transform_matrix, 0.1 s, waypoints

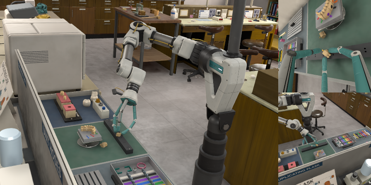R 534 -6 45, 43 58 -69, -42 -55 -72, 26, tips 0 -19 200, 17 10 200, -17 9 200. Base. Camera 925 1221 784, -33 -86 -39, -94 33 8
matrix: 0.796 -0.422 0.435 0.534 -0.606 -0.549 0.576 -0.006 -0.005 -0.722 -0.692 0.045; gripper: 0.026; thumb: 0.000 -0.019 0.200; index: 0.017 0.010 0.200; middle: -0.017 0.009 0.200
base: 0.000 0.000 0.000

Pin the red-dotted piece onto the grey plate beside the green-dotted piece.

matrix: 0.796 -0.421 0.435 0.536 -0.605 -0.550 0.575 -0.002 -0.003 -0.721 -0.693 0.039
base: 0.000 -0.001 0.000
